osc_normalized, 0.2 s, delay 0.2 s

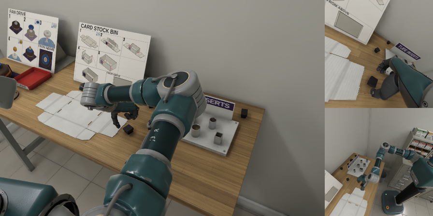R 584 15 924, 0 0 -100, 83 -56 0, 55, tips 15 11 124, 23 82 125, 6 82 125, -10 40 67, -21 39 59. Base. Camera -28 -276 1567, 73 17 -66, 18 -98 -4

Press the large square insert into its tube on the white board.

[-0.004, -0.005, -0.084, 0.000, 0.000, 0.000, 0.14, 0.000, 0.015, 0.000, 0.000, -0.019, 0.000, 0.000, -0.019, 0.000, 0.000, 0.000, 0.000, 0.000, 0.000, 0.000, 0.000, 0.000, 0.000]
